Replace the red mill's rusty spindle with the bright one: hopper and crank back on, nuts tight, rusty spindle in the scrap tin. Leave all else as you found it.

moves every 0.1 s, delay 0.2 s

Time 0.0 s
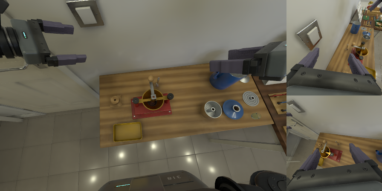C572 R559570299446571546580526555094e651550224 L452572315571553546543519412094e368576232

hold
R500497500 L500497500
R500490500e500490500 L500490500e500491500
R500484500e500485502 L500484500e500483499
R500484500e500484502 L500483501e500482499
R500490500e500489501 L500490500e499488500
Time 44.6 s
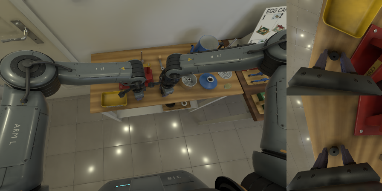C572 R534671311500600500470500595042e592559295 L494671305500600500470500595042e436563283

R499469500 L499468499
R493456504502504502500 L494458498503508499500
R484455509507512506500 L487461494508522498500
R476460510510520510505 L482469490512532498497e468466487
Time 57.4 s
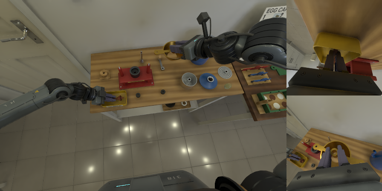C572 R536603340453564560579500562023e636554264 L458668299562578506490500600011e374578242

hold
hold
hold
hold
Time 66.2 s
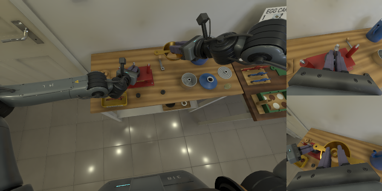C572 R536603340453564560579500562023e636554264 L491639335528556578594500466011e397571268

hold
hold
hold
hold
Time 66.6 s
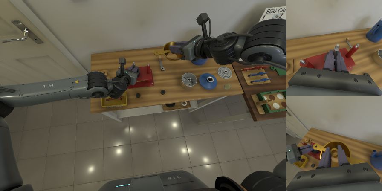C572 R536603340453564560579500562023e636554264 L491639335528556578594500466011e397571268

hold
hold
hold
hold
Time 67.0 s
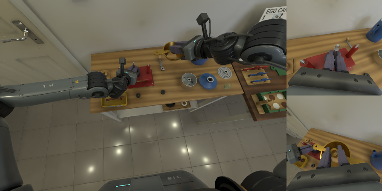C572 R536603340453564560579500562023e636554264 L491639335528556578594500466025e397572268

L499498498
L492489483
L482479469499500500509
L470480465495500502500e472482479
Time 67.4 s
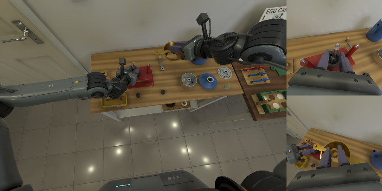C572 R536603340453564560579500562023e636554264 L489637332528556578594500466033e395571266

R496500500 L462486469492500503500e472480473
R478498499 L458490472491500503500e469483469
R458497497 L456492474493500503500e468487463
R448498496 L454492475496500502500e466494452
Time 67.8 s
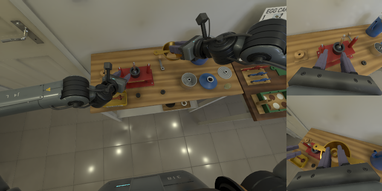C572 R532603340453564560579500562023e633553267 L474630318526564572594500466042e382563254

R447498495 L457492477e467499447
R448497494 L475495486
R449497496 L493498496
R451500497
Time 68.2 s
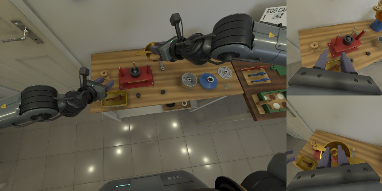C572 R509602338453564560579500562023e615547283 L457627309525567570594500466042e369561236

R454506496e454494521
R468518496
R485529499
R497530500
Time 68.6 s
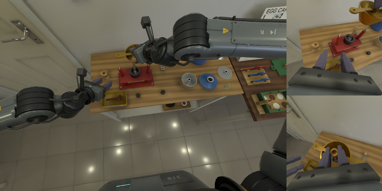C572 R490606336453564560579500562023e597545292 L457626309525567570594500466042e369561235

R501524500
R501519500 L500500500
R500516500
R500509500
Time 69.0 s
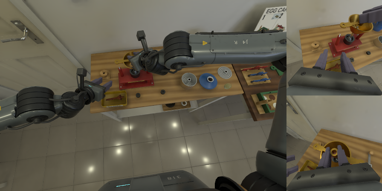C572 R489617336453564560579500562023e595553294 L457626309525567570594500466042e369561235

hold
hold
hold
R500507500
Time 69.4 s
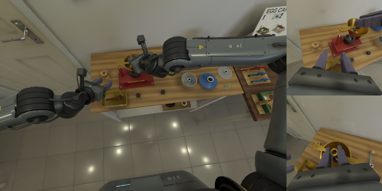C572 R489620336453564560579500562023e595554294 L457626309525567570594500466042e369561235

R500515500e499505501
R500516499
R500512500
R501511500
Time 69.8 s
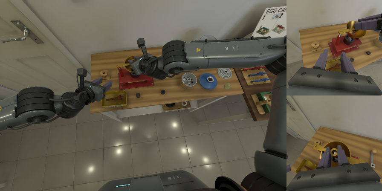C572 R489625336453564560579500562023e595556294 L457627309525567570594500466042e369562235

R500509500
R500509500
R500508500
R500505500
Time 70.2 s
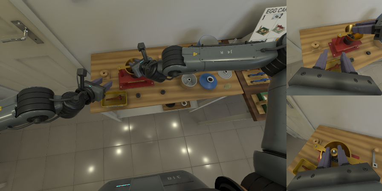C572 R489630336453564560579500562023e595559295 L457627309525567570594500466042e369562235

hold
hold
R500501500499501500524
hold
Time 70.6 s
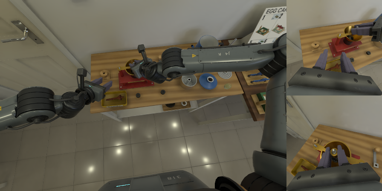C572 R489631336453564560579500562023e595560295 L457627309525567570594500466042e369562235

R500501499500500500500
hold
hold
R500500500
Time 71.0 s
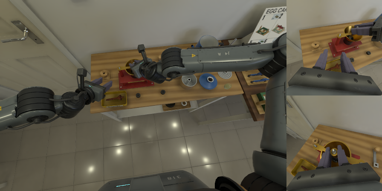C572 R489631336453564561579500561039e595560295 L457627309525567570594500466042e369562235

hold
hold
R505495495 L507502500496495496505
R514485484500499499500 L521505500488486489500e521495538
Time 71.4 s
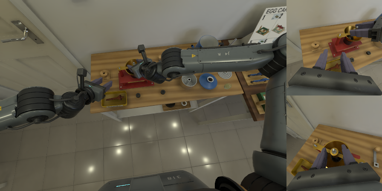C572 R489631336453564560579500561047e595560295 L458627309525567570594499467042e369562235

R524482478500497496500 L532506500482479484500e534489551
R532496478498490486500 L533507500480474483500
R535512479496483477500 L529507499479470483500
R533519482495479473500 L526505498478468484500
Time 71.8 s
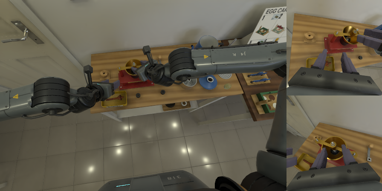C572 R499626328455569556574493567047e602554291 L469629309522577560597475497047e382558254

R531521485494477473500 L525505498479467486500
R528520487493476475500 L524506498480466488500e538492527
R528520487492474476500 L524506497480465489500e540481522
R528519487490473478500 L523507498481464491500e540482519
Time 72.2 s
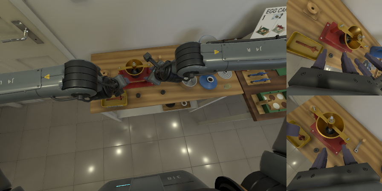C572 R513635321471588537540476589047e603548290 L480632308515590542577463552047e399554269

R528519486489473480500e489491502 L522509498483463493500e539487517
R530521486488472482500e489494503 L521514497483463495500e537493514
R531525486487473484500e489500504 L518518497484463496500e536497513
R526533488489479489500e491509506 L513525498485462498500e534502511
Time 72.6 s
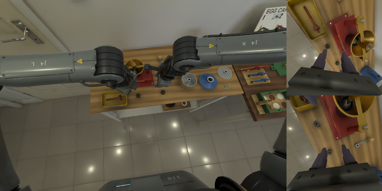C572 R527645314492599510487489599047e598545291 L491637306507598519524480595047e417548276

R518535491493487494500 L507532498486463500500e530510510
R509522495497494497500 L503541497489471501500e523523509
R503507499 L500542497492480501500e515528507
R500501501500500500500 L499526498496489501500
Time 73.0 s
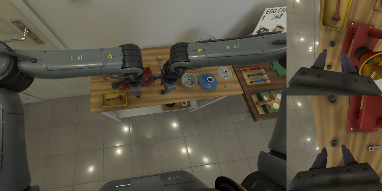C572 R534657311500600500470500595047e595549293 L494651306501600503479497598047e430553281

hold
R499500500
hold
hold
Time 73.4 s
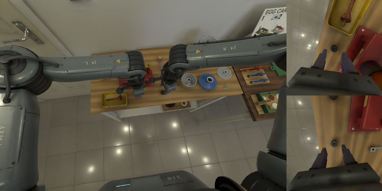C572 R534658311500600500470500595047e595550293 L494658305500600500469500595047e432559282

hold
L500499501
hold
hold
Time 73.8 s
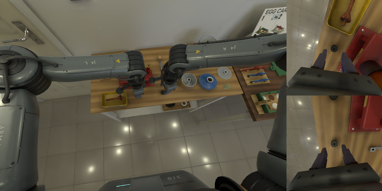C572 R534658311500600500470500595047e595550293 L494658305500600500470500595047e432558282

R500501500500497500500 L501500498500498500500
R500506500500481500500 L502502486500484500500
R500512500500463500500 L503505477500469500500e495508499
R500515499500456500500 L502507487500463500500e500503500
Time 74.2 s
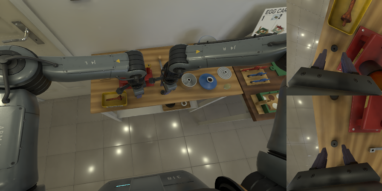C572 R534659311500600500451500587047e594550293 L495658301500600500454500589047e431559282

R500513499500457500500 L501508502500463500500e503504501
R500515502500464500500 L500511515500464500500e502511502
R500520501500475500500 L498518517500467500500e502519502
R500520499500487500500 L498520511500479500500e503517501
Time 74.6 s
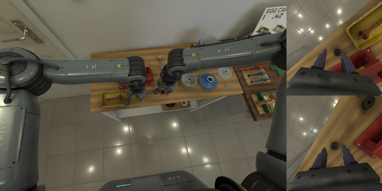C572 R534665311500600500413500549047e590550295 L495662302500600500417500556047e431562282

R500517499500496500500 L499520504500492500500e504513501
R501510500 L500517501500498500500e502513500
R500503501500500500460 L500514501500500500460e500513499
R500501499500500500460 L500509500500500500460e499510499
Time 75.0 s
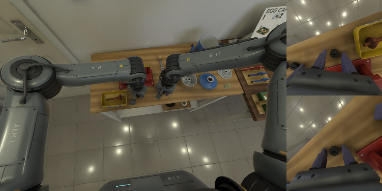C572 R534672311500600500408500538047e588554296 L495670305500600500408500538047e433569282

R499499500500500500460 L500502500501500500460
R500500500 L500501500
R500499500500500500460 L500500500500500500464
R500500500500500500471
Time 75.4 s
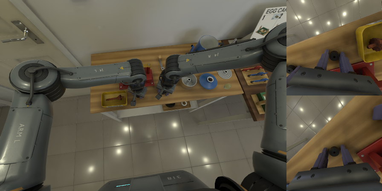C572 R534672311500600499408500538028e588554296 L495672305500600500408500538028e433571282

hold
hold
hold
hold
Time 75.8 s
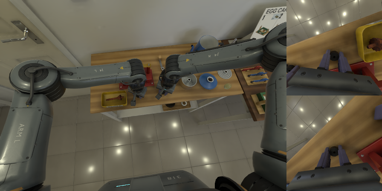C572 R534672311500600499408500538028e588554296 L495672305500600500408500538028e433571282

hold
R500479500 L500479500
R499458501 L499458501e493472500
R496451504 L495451504e492459498
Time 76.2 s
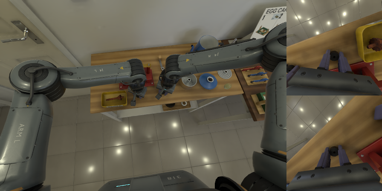C572 R534668310500600499408500538028e589551296 L495669305500600500408500538028e432569282

R490453504500499500500 L489453504e489458495
R482456505 L482456506499499500500e486459492
R476459508 L476459508e484464490
R473461511500499500500 L473461510500499500500e480470488
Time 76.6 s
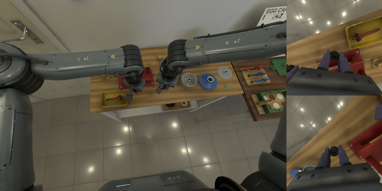C572 R529647312500600500407500537028e590539292 L490647307500600500407500538028e427551280

R473462512 L472463511500499500500e482466485
R473465515500499500500 L472465516e488469486
R475469522 L475468522500499500500e492479489
R480478531500499500500 L481478531e502490497
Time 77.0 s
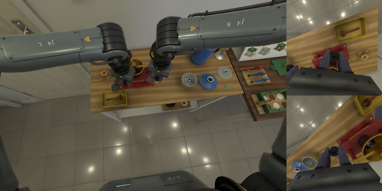C572 R516629319500600500407500536028e580530291 L476629314500600500407500536028e419537274

R487489537 L487489538e513498504
R493498536 L492498536e518503507
R496505528 L495504528e517505507
R497511516 L498511516
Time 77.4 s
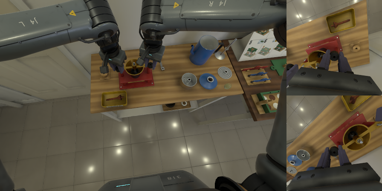C572 R511624333500600499406500535028e569530291 L471624327500600500407500536028e423535274

R499514507 L499514507
R500510502 L500510502500499500500
hold
hold
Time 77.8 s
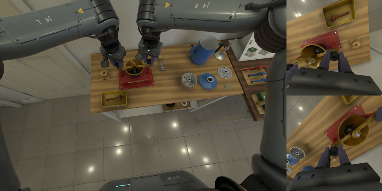C572 R510629337500600500406500535028e565533293 L470629332500600500406500535028e426538276

hold
R500502499500511500500 L500501499500511500500
R500503499500522500500 L500503498500522500500
R501504499500526500500 L500504499500526500500
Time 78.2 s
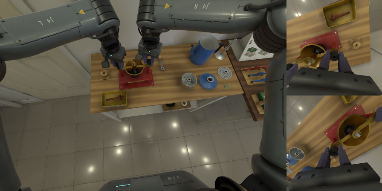C572 R510629337500600500409500542028e566534293 L470629332500600500409500541028e426538276

R500504500500526500500 L500504500500526500500
R500504500500525500500 L500504500501526500500
R500504500500525500500 L499504500501526500500e504492498
R501504500500526500500 L500503500500525500500
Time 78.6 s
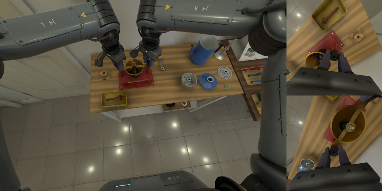C572 R510631337500600500432500574028e567537294 L470631332500600500432500574028e427537276

R500504500500526500500 L500503500499525500500
R500504500500525500500 L501504500500526500500
R500504500500527500500 L500504500500527500500
R501503500500536500500e500503501 L500502500500536500500e502499500
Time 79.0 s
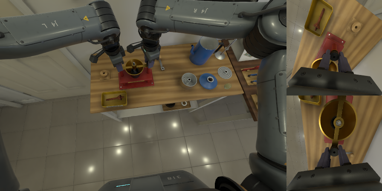C572 R510632337500600500471500596028e568541296 L470633332500600500471500596028e429534275

R501503500500546500500e500501500 L500502500500546500500e500501501
R501503500500550500500e499500500 L500502500500550500500e500502501
R501503500500551500500 L500502500500551500500e500502501
R501503500500551500500e500502500 L500502500500551500500e499502501
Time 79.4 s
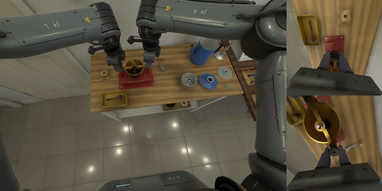C572 R510633337500600500530500595028e568542296 L470633332500600500531500595028e429534275

R501503499500551500500e499500500 L500502500500550500500
R501503499500550500500e499500500 L500502499500550500500e500500500
R501503499500550500500e500502501 L500502499501551500500e497504501
R501503499500551500500e499501500 L500502499500551500500e499501500
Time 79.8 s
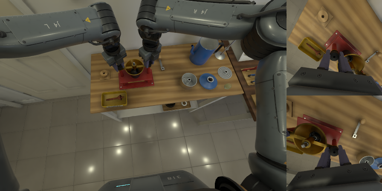C572 R510633337500600500589500546028e568542296 L470633332500600500589500546028e430533275

R500503499500551500500e499500500 L500502500500551500500e500501501
R500503499500551500500e499502501 L500502500500550500500e498503501
R500503499500550500500e498502501 L500502499500550500500
R500503499500550500500e500502500 L500502499500551500500e500501500
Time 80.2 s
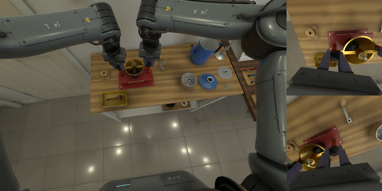C572 R510633337500600500595500470028e568542296 L470633332500600500595500470028e430534275

R500503499500551500500e499500500 L500502499500551500500
R500503499500551500500e500502501 L500502500500551500500e499501500
R500503499500551500500e499501500 L500503500500551500500e497505502
R500503499500551500500e499501500 L500503500500551500500e499502501
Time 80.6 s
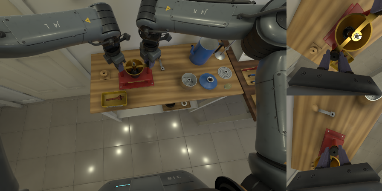C572 R510633337500600500538500407028e568542296 L470633332500600500538500407028e430533275

R500503500500550500500e499501500 L500503500500551500500e500501500
R500503500500550500500e500503501 L500503500500550500500e498503500
R500503500500551500500e499503501 L500503500500550500500
R500503500500551500500e499499500 L500503500500551500500
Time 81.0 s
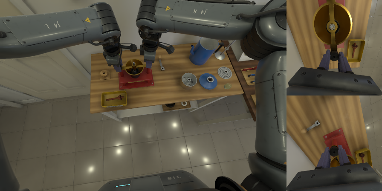C572 R510633337500600500462500408028e568542296 L471633332500600500462500408028e430533275

R500503500500547500500e499500500 L500503500500548500500
R500503500500529500500 L500503500500529500500
R500503500500510500500 L500503500500510500500
hold
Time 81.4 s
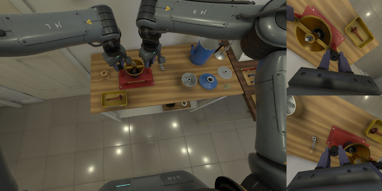C572 R510633337500600500419500442028e568542296 L470633332500600500419500442028e433529274

hold
R500503500500500500510 L500503500500499500510
hold
hold
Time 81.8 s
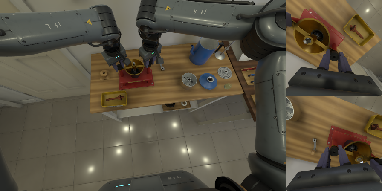C572 R510633337500600500418500443028e568542296 L470633332500600500418500442028e433529274

hold
hold
hold
R500500500500495500500 L500499500500496500500
